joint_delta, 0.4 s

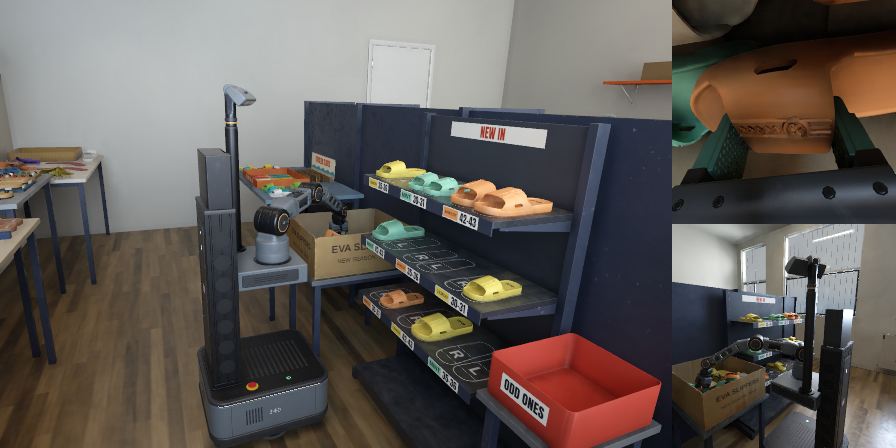R joints -39 72 48 11 44 -58, 563 443 636, 13 28 -95, -99 2 -13, 70. Torso joints 326. Base. Camera -403 -1671 1375, 39 88 -27, 92 -40 3

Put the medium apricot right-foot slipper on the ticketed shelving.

R500482513499504501489 B500500500
